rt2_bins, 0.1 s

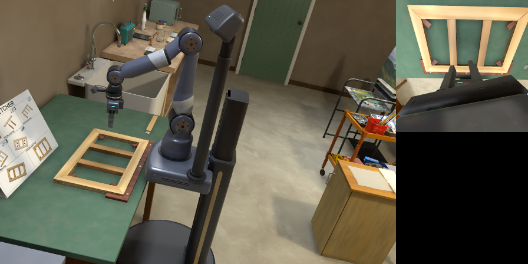R 361 75 224, 0 1 -100, 30 -96 0, 32. Base. Camera -11 1493 1002, -1 -89 -46, -98 -9 20

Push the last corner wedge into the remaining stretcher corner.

0 127 127 129 128 128 127 180 128 128 128
